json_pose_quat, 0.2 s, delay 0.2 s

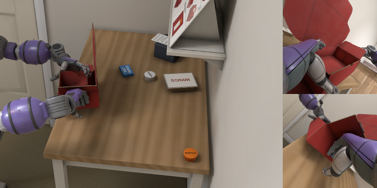R 598 -116 862, 30 33 -90, -11 94 31, 38, tips 15 17 124, 20 71 126, 4 69 124, -13 76 122. L 503 88 846, 2 -97 -23, -94 6 -34, 96, tips 15 37 106, 21 -130 107, 6 -131 108, -8 -137 98. Base. Camera 897 -1270 1892, -5 78 -63, 99 9 4
{"right": {"position": [0.598, -0.116, 0.862], "rotation": [0.158, -0.030, 0.973, 0.166], "gripper": 0.038, "thumb": [0.015, 0.017, 0.124], "index": [0.020, 0.071, 0.126], "middle": [0.004, 0.069, 0.124], "ring": [-0.013, 0.076, 0.122]}, "left": {"position": [0.503, 0.088, 0.846], "rotation": [0.348, 0.452, -0.639, 0.516], "gripper": 0.096, "thumb": [0.015, 0.037, 0.106], "index": [0.021, -0.130, 0.107], "middle": [0.006, -0.131, 0.108], "ring": [-0.008, -0.137, 0.098]}, "base": [0.000, 0.000, 0.000]}

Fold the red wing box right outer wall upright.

{"right": {"position": [0.600, -0.114, 0.866], "rotation": [0.137, -0.023, 0.971, 0.194], "gripper": 0.054, "thumb": [0.015, 0.020, 0.124], "index": [0.024, 0.091, 0.126], "middle": [0.007, 0.088, 0.126], "ring": [-0.013, 0.074, 0.122]}, "left": {"position": [0.506, 0.085, 0.844], "rotation": [0.357, 0.454, -0.634, 0.514], "thumb": [0.019, 0.035, 0.107], "middle": [0.004, -0.131, 0.107], "ring": [-0.029, -0.107, 0.116]}}
